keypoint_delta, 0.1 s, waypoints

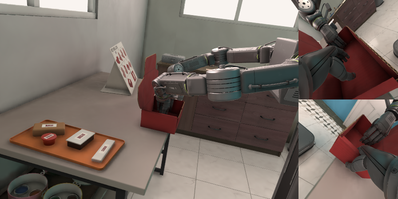R 163 438 1121, 3 99 13, -26 14 -96, 5, tips 13 45 100, 17 62 105, 4 63 104, -11 63 102, -23 70 92. L 118 416 968, 0 100 0, -23 0 -97, 47, tips 10 -14 104, 18 -75 105, 4 -71 106, -10 -72 102, -23 -73 92. Base. Camera 1261, 4 34 94, 99 -12 0

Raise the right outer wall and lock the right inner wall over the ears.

R500502500499501496501500504t503524485i500481494m500490497r500496500l500500500 L492457494496500495505501504t501507501i499503500m500499499r500500500l500500500 B500500500
